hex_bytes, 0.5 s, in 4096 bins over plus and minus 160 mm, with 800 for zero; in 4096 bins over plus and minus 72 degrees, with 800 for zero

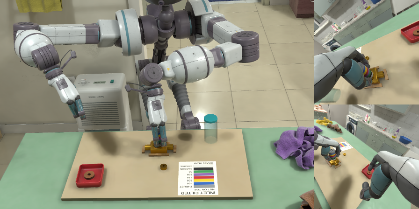R -359 902 1366, 21 97 8, 37 -1 -93, 30, tips 24 24 133, 25 93 135, 8 54 93. L -76 1031 1353, 1 100 -1, -24 1 97, 37, tips 22 -29 153, 34 -85 154, 9 -88 154. Camera 1103, -4 54 84, 100 8 0

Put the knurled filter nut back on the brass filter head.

801801800800800800C018008008008008008008008008007FE8056D77FE80174D9087FF8408007F37BA8018007D9800
